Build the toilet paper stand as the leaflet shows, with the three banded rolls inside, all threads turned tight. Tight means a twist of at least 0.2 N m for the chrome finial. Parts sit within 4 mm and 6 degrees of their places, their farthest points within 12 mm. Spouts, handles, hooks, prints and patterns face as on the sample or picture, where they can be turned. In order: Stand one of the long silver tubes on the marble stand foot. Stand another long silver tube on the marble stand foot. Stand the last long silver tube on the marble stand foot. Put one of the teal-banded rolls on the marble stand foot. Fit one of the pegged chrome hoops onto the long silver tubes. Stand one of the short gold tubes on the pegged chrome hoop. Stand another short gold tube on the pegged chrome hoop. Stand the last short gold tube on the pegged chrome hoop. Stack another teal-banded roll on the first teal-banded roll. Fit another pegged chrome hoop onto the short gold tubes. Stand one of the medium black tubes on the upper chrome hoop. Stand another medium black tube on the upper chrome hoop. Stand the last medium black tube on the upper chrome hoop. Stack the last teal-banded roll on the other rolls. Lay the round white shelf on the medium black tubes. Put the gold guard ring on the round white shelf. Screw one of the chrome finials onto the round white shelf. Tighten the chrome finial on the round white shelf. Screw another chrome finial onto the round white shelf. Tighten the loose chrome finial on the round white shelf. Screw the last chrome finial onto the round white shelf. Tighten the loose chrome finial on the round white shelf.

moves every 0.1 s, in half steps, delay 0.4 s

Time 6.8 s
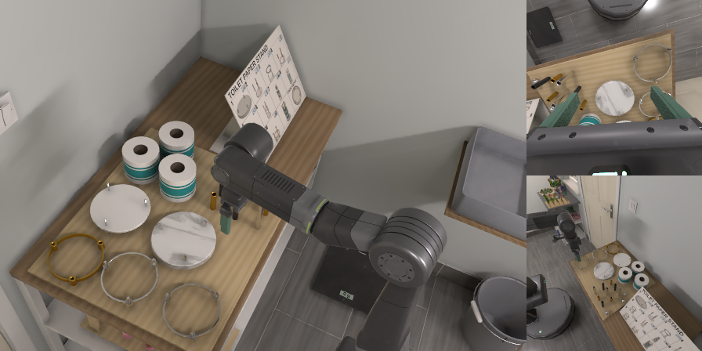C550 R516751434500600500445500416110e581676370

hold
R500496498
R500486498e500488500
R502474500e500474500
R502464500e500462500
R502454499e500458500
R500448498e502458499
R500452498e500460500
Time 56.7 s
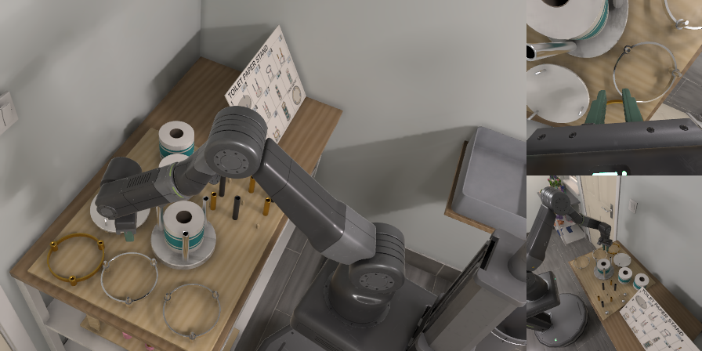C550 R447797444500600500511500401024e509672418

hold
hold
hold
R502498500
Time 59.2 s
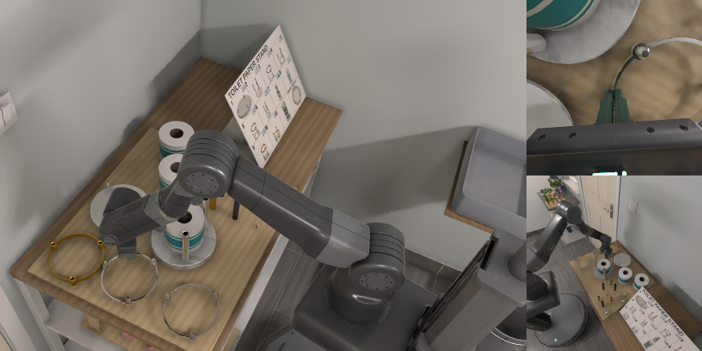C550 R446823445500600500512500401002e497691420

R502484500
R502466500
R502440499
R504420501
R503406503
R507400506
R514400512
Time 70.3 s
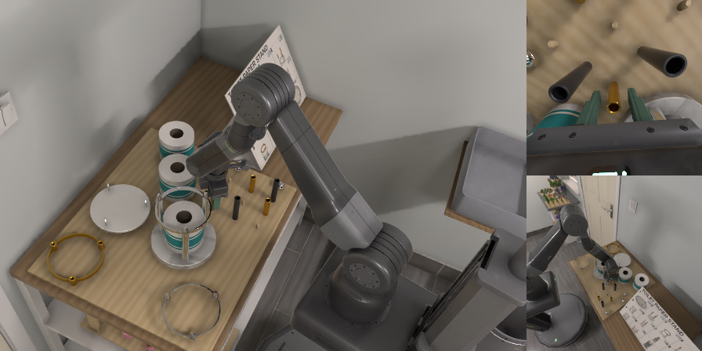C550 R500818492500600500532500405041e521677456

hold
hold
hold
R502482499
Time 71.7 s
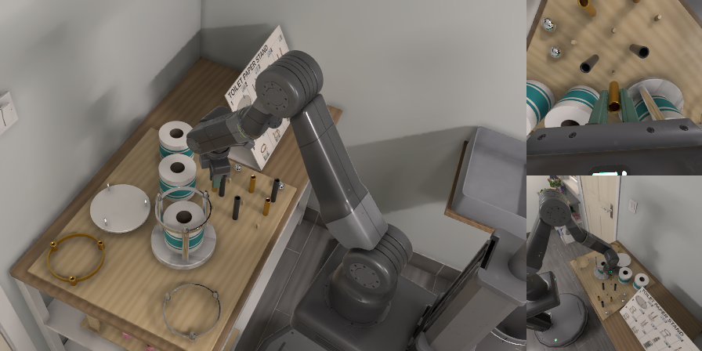C550 R500792492500600500532500405017e532661448

R477434425
R472454411
R470470404
R468486402
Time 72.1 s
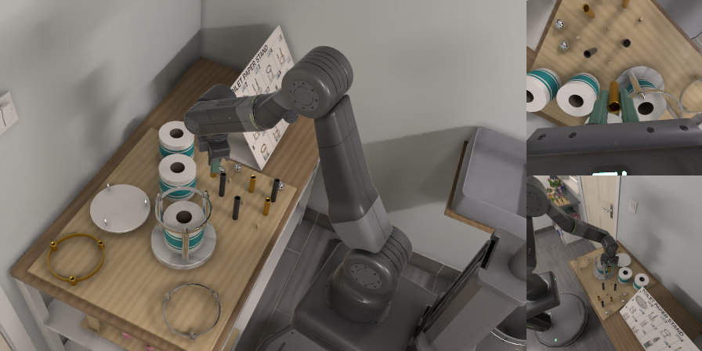C550 R498771486500600500532500405017e543650437

R468494402
R471498407
R474498413
R481500434
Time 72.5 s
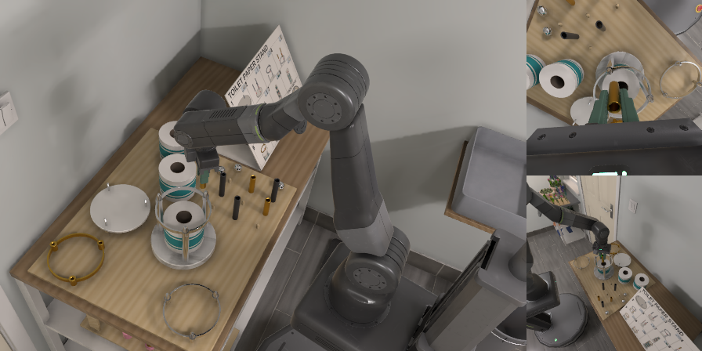C550 R491762466500600500532500405017e548644425

R488500458
R494498480
hold
hold
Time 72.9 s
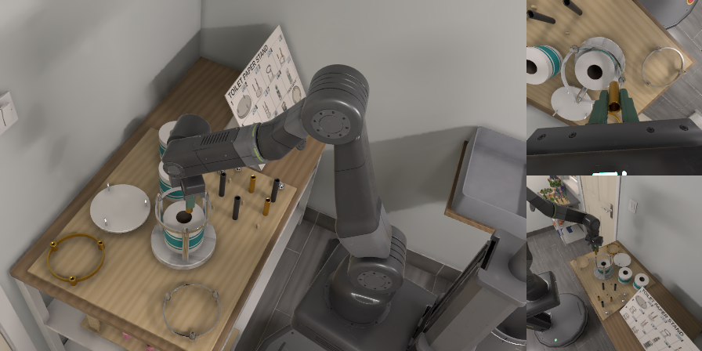C550 R485762447500600500532500405017e547642415

hold
R502500500
hold
R502500500
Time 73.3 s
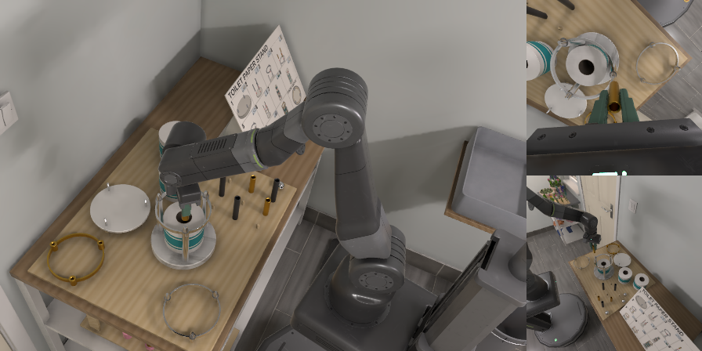C550 R483762443500600500532500405017e547642413

R504500501
hold
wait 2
R502512500
R502526500
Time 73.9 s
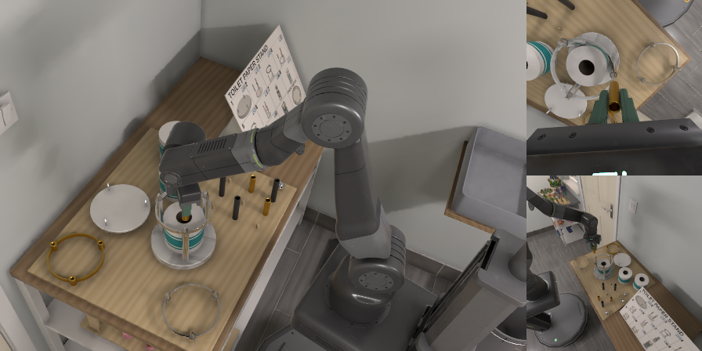C550 R483762443500600500532500405017e547643413

R501538502
R501544502
R503538503
R504528501
R502522499
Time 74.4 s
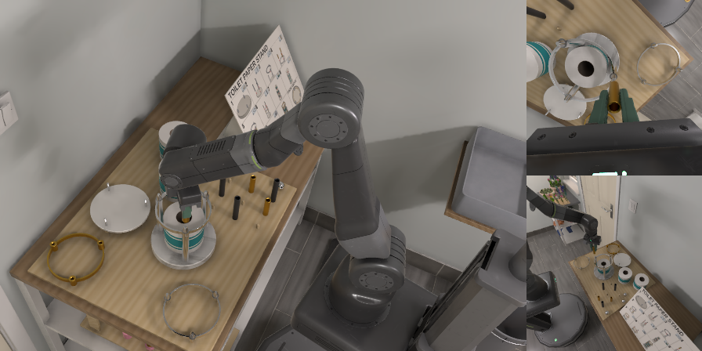C550 R483765443500600500532500405017e545643414

R502520499
R502524500
R502526500
R502518500
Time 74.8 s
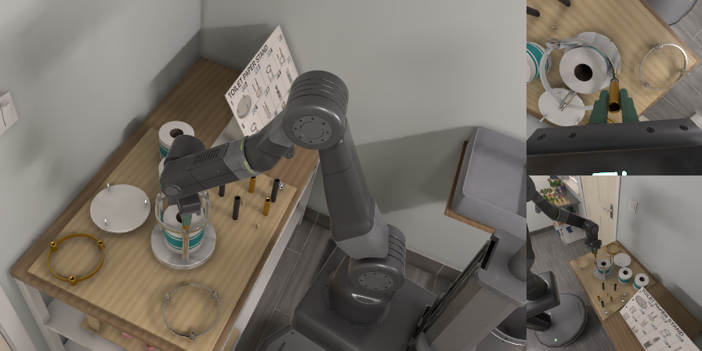C550 R483773444500600500532500405017e539646415

hold
R502502500
R502496500
hold
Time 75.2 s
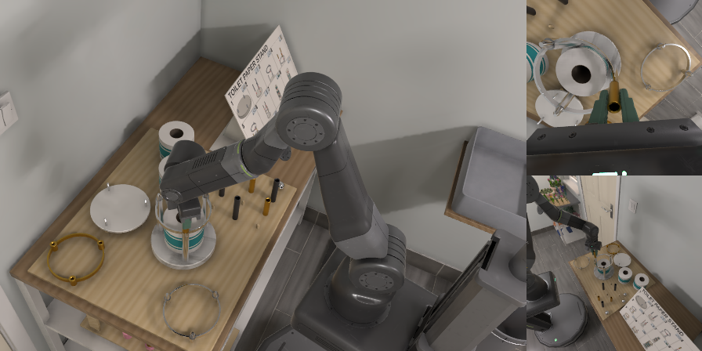C550 R483777443500600500532500405017e537648416

hold
R502496500500500500519
hold
hold
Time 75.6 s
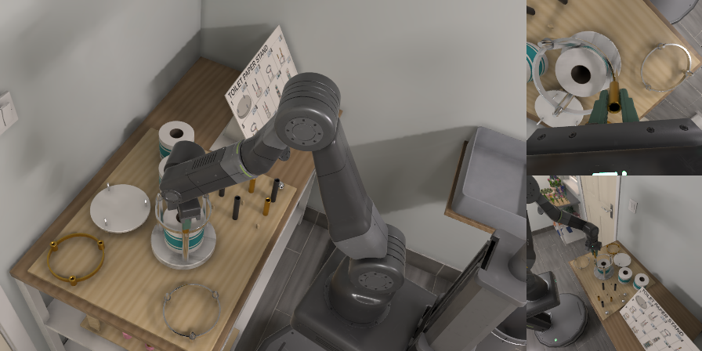C550 R483777443500600500532500405017e537648416

hold
R502498499
hold
R502490499
R502476500
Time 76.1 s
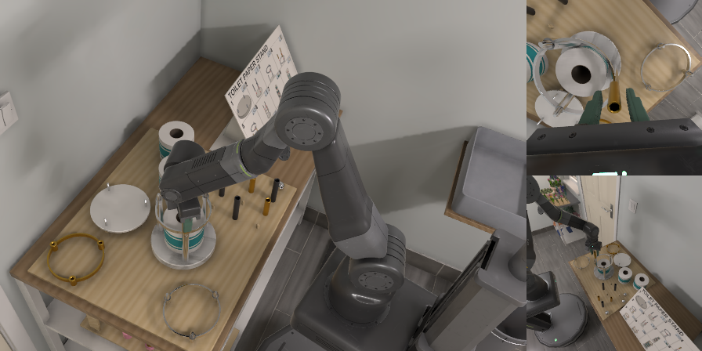C550 R483777444500600500532500405036e537648416

R504454501
R504432499
R513430505
R526450519
R541482535
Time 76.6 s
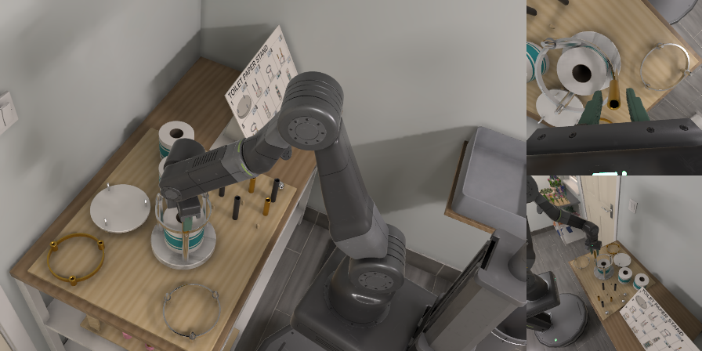C550 R483774444500600500532500405036e539647415

R559516547
R569538556
R572546559
R574548559
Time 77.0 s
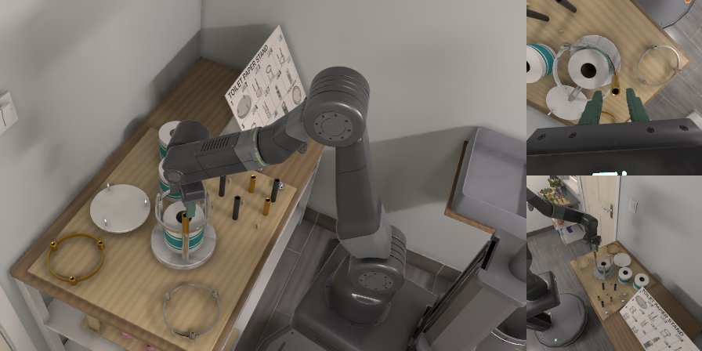C550 R486761445500600500532500405036e549642414

R574548559
R572548559502500499503
R572548559
R572546559
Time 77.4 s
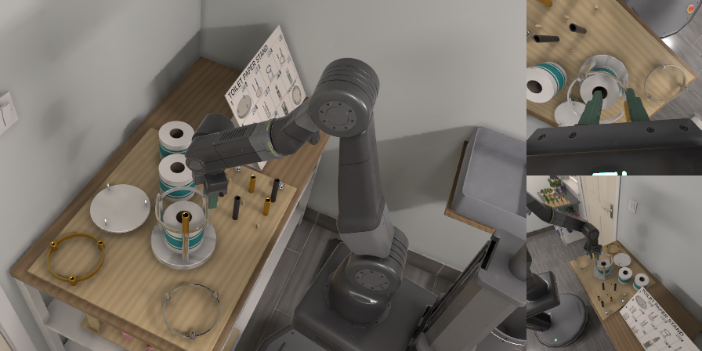C550 R500768457500600499532500405036e551642420

R574548559
R572548559
R573548557
R568550551
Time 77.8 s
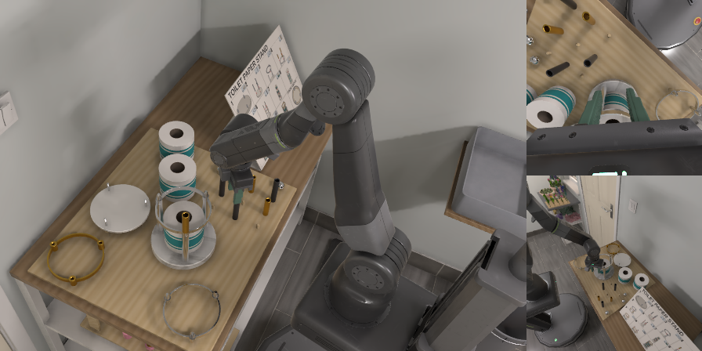C550 R515779470500600500532500405036e550644430

R557558545
R538556532
R517544514
R506528501
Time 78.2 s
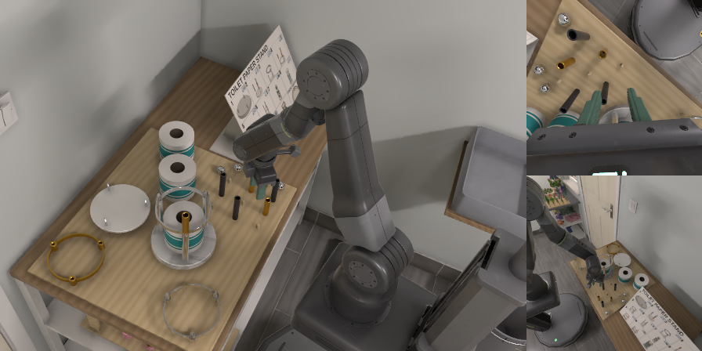C550 R531790483500600500532500405039e550649444

hold
hold
R500498498
hold
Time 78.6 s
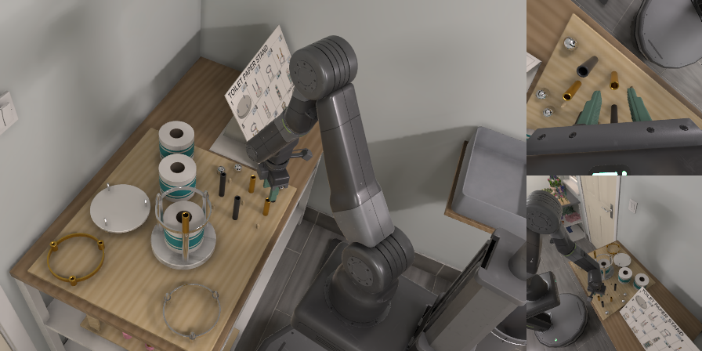C550 R540802490500600500532500405039e547657456

hold
hold
R501496496
hold
